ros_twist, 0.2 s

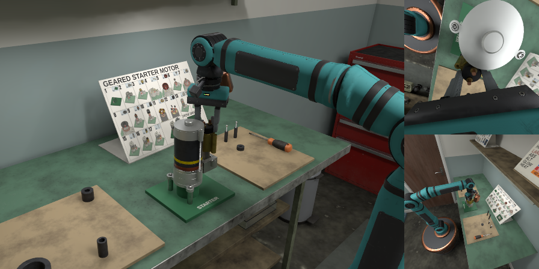R 560 -58 212, 0 0 -100, 91 41 0, 41. Base. Camera 8 739 654, 52 -73 -44, -80 -59 4

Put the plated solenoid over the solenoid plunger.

twist: {linear: {x: -0.001, y: -0.003, z: -0.038}, angular: {x: 0.00, y: 0.00, z: 0.00}}
gripper: {position: 0.030}
cmd_vel: {linear: {x: 0.000, y: 0.000}, angular: {z: 0.00}}
